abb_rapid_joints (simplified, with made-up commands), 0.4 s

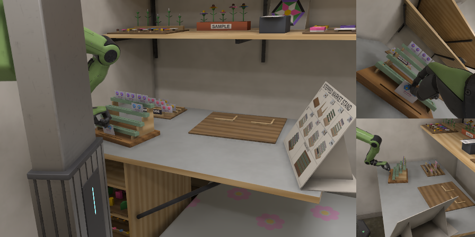R joints -58 49 104 -101 149, -35 -556 76, -34 -38 -86, -44 -75 50, 0, tips 21 48 122, 22 59 126, 6 34 78, -10 33 67. Torso joints 800. Base. Camera -537 865 559, 12 -95 -30, -99 -12 -3
MoveAbsJ [-58.4,48.8,103.8,-101.0,149.0], v10, fine, tool0;
g_MoveTo 0.0;
Set_thumb [21.4,47.5,121.6];
Set_index [22.4,58.6,125.8];
Set_middle [5.6,33.7,78.2];
Set_ring [-9.7,32.9,66.8];
Set_torso [800.3];
Set_base [0.0,0.0,0.0];

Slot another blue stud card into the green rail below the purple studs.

MoveAbsJ [-60.4,50.5,109.1,-101.7,148.1], v60, fine, tool0;
Set_thumb [21.7,55.3,118.5];
Set_index [21.4,51.9,123.7];
Set_ring [-9.8,33.1,66.5];
